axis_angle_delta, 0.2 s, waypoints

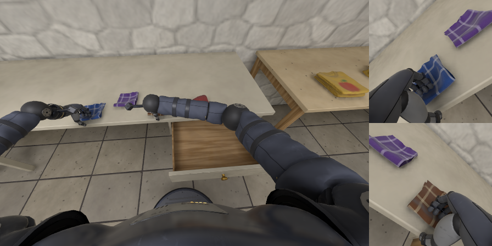R 568 103 816, 1 0 -100, 100 0 1, 47, tips 15 17 124, 21 80 125, 4 79 125, -12 77 121, -28 79 109. L 569 493 816, 1 0 -100, -100 0 -1, 49, tips 15 -15 124, 21 -79 125, 4 -79 125, -12 -79 122, -28 -81 109. Base. Head -5 55. Camera 122 -6 1354, 57 -5 -82, -9 -100 0

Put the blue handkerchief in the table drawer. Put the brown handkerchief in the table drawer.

right position: -0.4 0.0 -0.6; rotation: -0.02 -1.00 0.00 7.8; gripper: 4.3; thumb: 0.0 0.1 0.0; index: 0.0 -0.3 0.0; middle: 0.0 -0.2 0.0; ring: 0.0 0.0 0.0; little: 0.0 0.0 0.0
left position: -0.4 0.0 -0.5; rotation: -0.04 -1.00 0.00 7.9; gripper: 4.4; thumb: 0.0 -0.3 0.0; index: 0.0 0.2 0.0; middle: 0.0 0.1 0.0; ring: 0.0 0.3 0.0; little: 0.0 0.3 0.0
base: 0.0 0.0 0.0
